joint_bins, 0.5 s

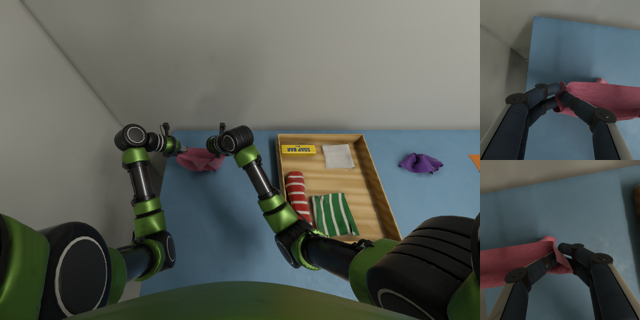R joints -31 11 103 22 -75 119, 542 74 159, 37 -2 -93, -7 -100 -1, 0, tips 0 -6 143, 12 6 145, -12 5 145. L joints 16 5 111 47 -103 83, 542 260 158, 36 -1 -93, 1 -100 2, 0, tips 0 6 143, 12 -7 145, -12 -7 145. Torso joints 677. Base. Head 0 60. Camera 100 1 866, 49 0 -87, 0 -100 0

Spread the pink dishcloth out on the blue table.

125 120 145 126 122 119 0 128 128 128 128 128 128 128 128 128 129 119 145 130 127 125 0 128 128 128 128 128 128 128 128 128 128 128 128 128 128 128
